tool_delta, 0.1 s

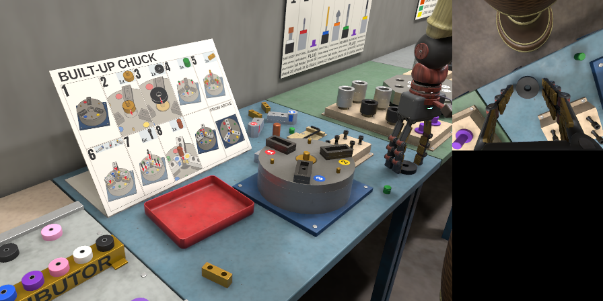R 459 481 858, 0 100 0, -93 0 -37, 70. Camera 507, 0 47 88, 100 -1 0

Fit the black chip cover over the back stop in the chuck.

R500500500500500500480
